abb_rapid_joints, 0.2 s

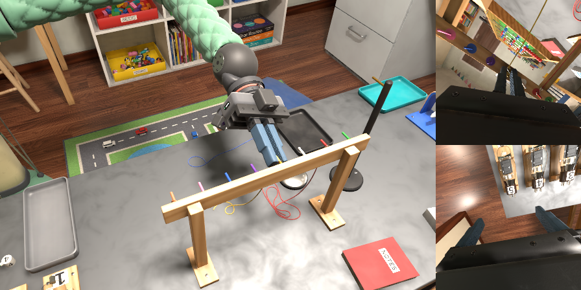R joints 85 11 -60 74 76 -116 58, 885 53 178, 0 0 -100, 0 100 0, 110. L joints 55 98 -57 97 121 -13 -4, 750 806 177, 96 -10 -25, 0 92 -39, 9. Torso joints 456. Camera 1037 585 586, -63 26 -73, 40 92 -1
T_ROB_R: MoveAbsJ [85.5,11.4,-60.2,73.9,76.3,-115.9,58.1], vmax, fine, tool0;
T_ROB_R: g_MoveTo 110.0;
T_ROB_L: MoveAbsJ [55.3,98.5,-56.8,96.8,120.8,-13.3,-3.6], vmax, fine, tool0;
T_ROB_L: g_MoveTo 9.4;
Set_torso [455.7];

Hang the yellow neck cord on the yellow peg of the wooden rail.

T_ROB_R: MoveAbsJ [85.5,11.4,-60.2,73.9,76.3,-115.9,58.2], vmax, fine, tool0;
T_ROB_L: MoveAbsJ [55.0,98.1,-56.3,96.6,120.0,-13.5,-3.0], vmax, fine, tool0;
T_ROB_L: g_MoveTo 8.6;
